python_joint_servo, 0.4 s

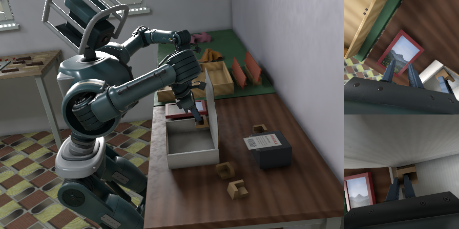R joints 111 1 -113 110 77 -62 114, 384 78 85, 37 13 -92, 2 -99 -13, 14. L joints 99 70 -89 125 -82 96 -99, 360 279 154, 1 0 -100, 42 -91 0, 32. Torso joints 311. Base. Camera 321 -1170 747, -3 89 -46, 99 -3 -12
right.servo_j([1.931, 0.019, -1.968, 1.928, 1.345, -1.090, 1.995])
right.gripper.move(0.014)
left.servo_j([1.735, 1.219, -1.555, 2.181, -1.434, 1.674, -1.736])
left.gripper.move(0.032)
torso.move(0.311)
base.move(0.000, 0.000, 0.000)

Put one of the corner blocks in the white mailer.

right.servo_j([1.854, -0.030, -2.055, 1.882, 1.231, -1.033, 2.058])
right.gripper.move(0.012)
left.servo_j([1.736, 1.218, -1.554, 2.181, -1.432, 1.676, -1.736])
